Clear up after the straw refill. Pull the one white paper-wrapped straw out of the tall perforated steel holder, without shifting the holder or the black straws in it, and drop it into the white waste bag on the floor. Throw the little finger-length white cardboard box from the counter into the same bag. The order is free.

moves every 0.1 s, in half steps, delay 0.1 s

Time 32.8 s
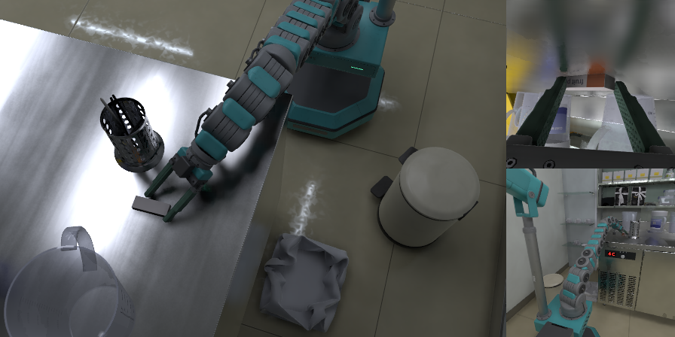C566 R445762343435556449562500421061e516740432

R498500502500502500497
hold
R498500502500500500497
R498500502502500500497
hold
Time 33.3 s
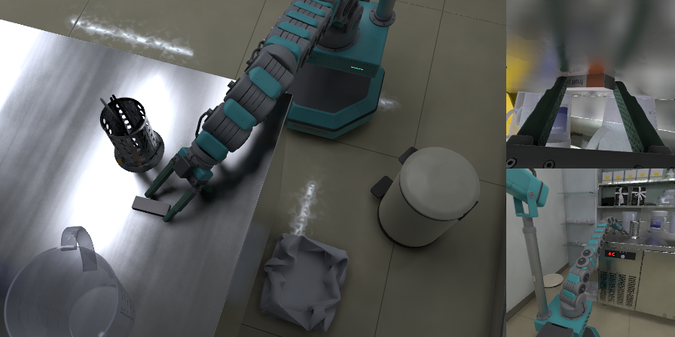C566 R445762343434556449561500421060e516741431

R498500502500500500497
R498500504500500500497
hold
R498500504500500498497
hold
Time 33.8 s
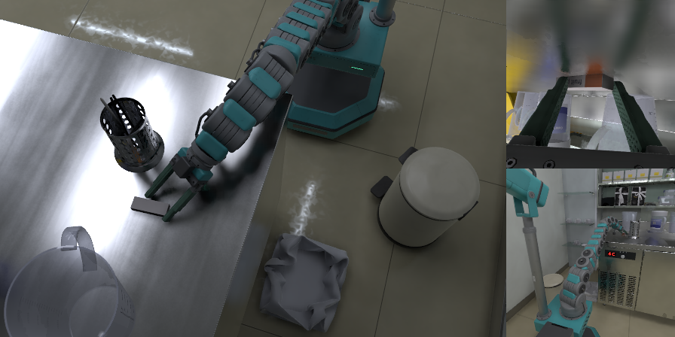C566 R444762343434556449561500421057e516740431

R498500502500500500497
hold
R500498502500500500497
hold
R498498502500500500497
hold
